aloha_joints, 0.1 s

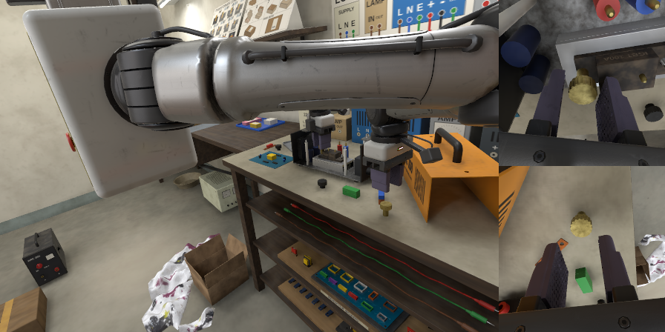R joints 84 59 -102 114 80 -75 -29, 456 -296 90, 0 0 -100, -100 8 0, 32. L joints 78 13 -90 73 79 -84 -136, 588 19 88, 0 0 -100, -29 -96 0, 32. Torso joints 323. Base. Camera -65 -604 395, 46 81 -37, 83 -54 -16
[1.354, 0.223, -1.569, 1.275, 1.382, -1.463, -2.374, 0.34, 1.466, 1.033, -1.786, 1.988, 1.394, -1.312, -0.510, 0.34, 0.323, 0.000, 0.000, 0.000]

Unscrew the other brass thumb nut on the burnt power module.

[1.357, 0.223, -1.574, 1.275, 1.387, -1.460, -2.577, 0.00, 1.466, 1.034, -1.786, 1.988, 1.394, -1.313, -0.509, 0.34, 0.323, 0.000, 0.000, 0.000]
